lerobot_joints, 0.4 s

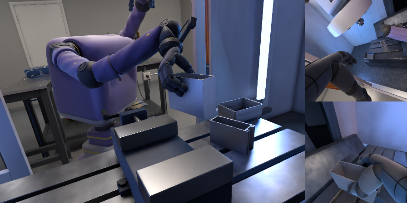R joints 81 32 -44 65 5 -107 133, 685 -471 216, 64 -24 -73, -44 -89 -10, 38, tips 17 14 105, 26 68 107, 7 68 107. L joints 142 -5 -73 72 -88 108 -102, 406 -79 460, 0 0 -100, -100 0 0, 83, tips 17 11 104, 26 -92 107, 7 -92 107. Torso joints 301. Camera 786 -907 336, -39 86 -33, 92 38 -11
{"right_j1.pos": 80.7, "right_j2.pos": 31.8, "right_j3.pos": -43.7, "right_j4.pos": 65.3, "right_j5.pos": 5.0, "right_j6.pos": -106.7, "right_j7.pos": 133.1, "right_grip.pos": 47, "right_thumb_x.pos": 16.6, "right_thumb_y.pos": 13.6, "right_thumb_z.pos": 105.4, "right_index_x.pos": 26.3, "right_index_y.pos": 67.6, "right_index_z.pos": 106.7, "right_middle_x.pos": 7.2, "right_middle_y.pos": 67.6, "right_middle_z.pos": 106.7, "left_j1.pos": 141.6, "left_j2.pos": -4.7, "left_j3.pos": -73.2, "left_j4.pos": 72.1, "left_j5.pos": -88.4, "left_j6.pos": 107.6, "left_j7.pos": -102.0, "left_grip.pos": 100, "left_thumb_x.pos": 16.7, "left_thumb_y.pos": 10.8, "left_thumb_z.pos": 104.2, "left_index_x.pos": 26.3, "left_index_y.pos": -91.8, "left_index_z.pos": 106.6, "left_middle_x.pos": 7.2, "left_middle_y.pos": -91.8, "left_middle_z.pos": 106.6, "t1.pos": 300.7}

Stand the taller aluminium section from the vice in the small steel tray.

{"right_j1.pos": 78.2, "right_j2.pos": 28.8, "right_j3.pos": -45.8, "right_j4.pos": 70.5, "right_j5.pos": 8.6, "right_j6.pos": -99.0, "right_j7.pos": 127.5, "right_grip.pos": 28, "right_thumb_x.pos": 19.2, "right_thumb_y.pos": 41.7, "right_thumb_z.pos": 97.7, "right_index_x.pos": 26.3, "right_index_y.pos": 44.8, "right_index_z.pos": 99.7, "right_middle_x.pos": 7.2, "right_middle_y.pos": 54.8, "right_middle_z.pos": 103.7, "left_j1.pos": 141.7, "left_j2.pos": -4.7, "left_j3.pos": -73.1, "left_j4.pos": 72.0, "left_j5.pos": -88.4, "left_j6.pos": 107.6, "left_j7.pos": -102.0, "left_grip.pos": 100, "left_thumb_x.pos": 16.7, "left_thumb_y.pos": 10.8, "left_thumb_z.pos": 104.2, "left_index_x.pos": 26.3, "left_index_y.pos": -91.8, "left_index_z.pos": 106.6, "left_middle_x.pos": 7.2, "left_middle_y.pos": -91.8, "left_middle_z.pos": 106.6, "t1.pos": 300.3}
